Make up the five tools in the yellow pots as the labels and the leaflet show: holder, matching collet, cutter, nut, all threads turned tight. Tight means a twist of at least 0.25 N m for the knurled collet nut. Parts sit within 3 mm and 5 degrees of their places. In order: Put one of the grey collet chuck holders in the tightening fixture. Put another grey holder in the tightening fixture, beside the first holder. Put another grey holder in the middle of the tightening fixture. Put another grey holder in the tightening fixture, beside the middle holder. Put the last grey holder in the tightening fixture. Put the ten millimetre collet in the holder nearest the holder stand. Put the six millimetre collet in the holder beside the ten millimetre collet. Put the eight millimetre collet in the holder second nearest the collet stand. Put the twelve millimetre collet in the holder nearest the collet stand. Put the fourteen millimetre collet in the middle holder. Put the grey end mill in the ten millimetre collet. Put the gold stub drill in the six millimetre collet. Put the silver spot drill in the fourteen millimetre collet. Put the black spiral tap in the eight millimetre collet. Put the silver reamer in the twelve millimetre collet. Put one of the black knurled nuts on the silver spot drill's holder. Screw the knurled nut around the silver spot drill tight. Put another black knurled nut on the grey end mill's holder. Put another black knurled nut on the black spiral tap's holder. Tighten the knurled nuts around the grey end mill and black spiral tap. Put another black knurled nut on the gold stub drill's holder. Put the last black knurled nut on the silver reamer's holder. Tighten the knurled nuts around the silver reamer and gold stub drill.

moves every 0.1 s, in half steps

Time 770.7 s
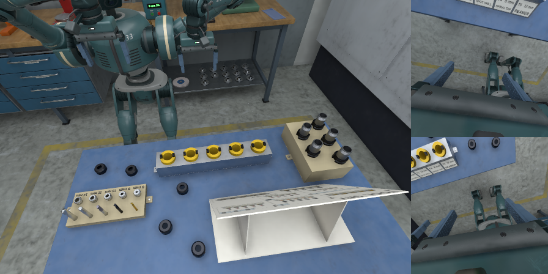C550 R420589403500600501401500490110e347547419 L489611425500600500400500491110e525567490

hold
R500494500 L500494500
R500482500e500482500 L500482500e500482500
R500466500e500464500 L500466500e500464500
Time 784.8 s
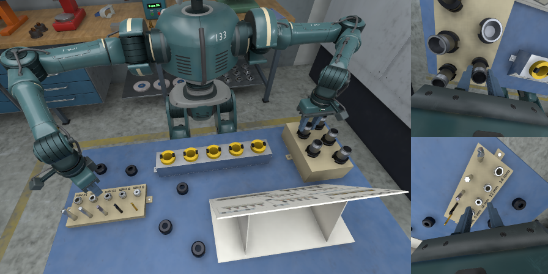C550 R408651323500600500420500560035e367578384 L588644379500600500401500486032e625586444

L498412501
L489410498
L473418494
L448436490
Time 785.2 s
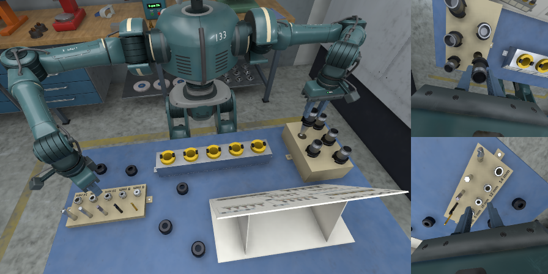C550 R408651323500600500420500560035e367578384 L586626379500600500401500486032e626586440

L421460484e497514408
L403480482
L399490481
L395492483e469502384
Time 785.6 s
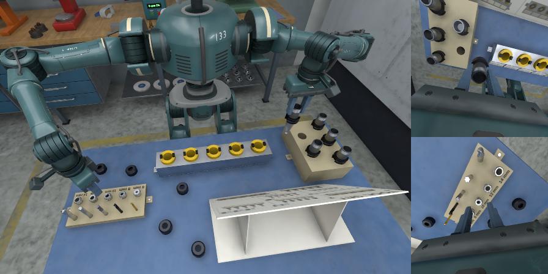C550 R408651323500600500420500560035e368578384 L567621375500600500401500486032e623590418

L394494481e460476389
Re500500500 L394494481e452460396
L394494481e440462398
L394494481498500501500e432456405
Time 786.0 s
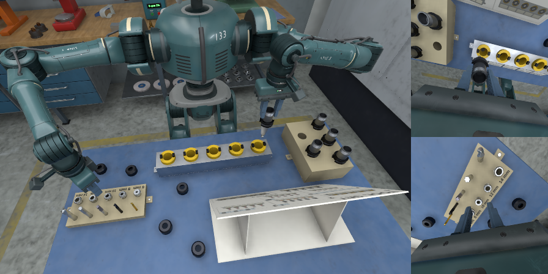C550 R408651323500600500420500560035e368578384 L544620371500600501401500486032e613584395

L392494481e423464408
L392492481e412472414
L392494479e404480421
L392494479e403484431
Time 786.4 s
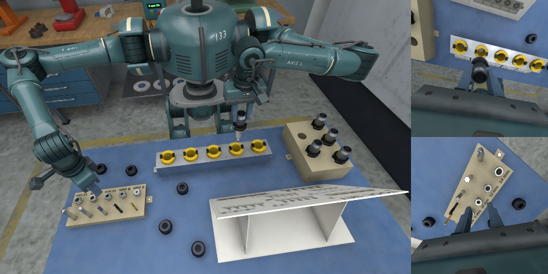C550 R408651323500600500420500560035e368578384 L521619367500600500401500486032e594577376

L392494481e398484442
L392494481
L394494481
L394494481
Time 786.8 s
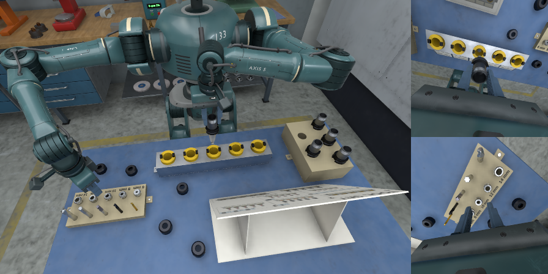C550 R408651323500600500420500560035e368578384 L498619363500600500401500486032e572575365

L394494481
L403494482
L412494483
L418498483
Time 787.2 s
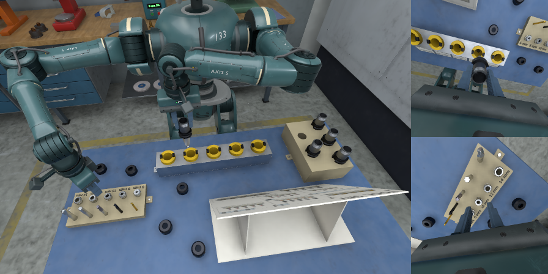C550 R408651323500600500420500560035e368578384 L477618360500600501401500486032e551573361

L421500484
L428504486
L446508489
L468508492
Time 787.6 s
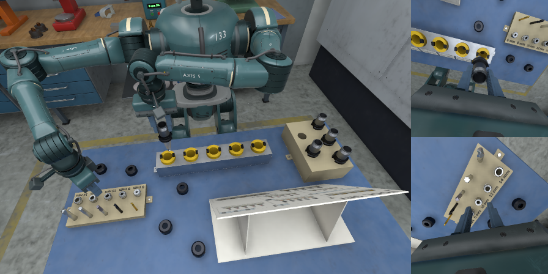C550 R408651323500600500420500560035e368578384 L462620357500600500401500486032e536574362

hold
L499498498
hold
hold
hold
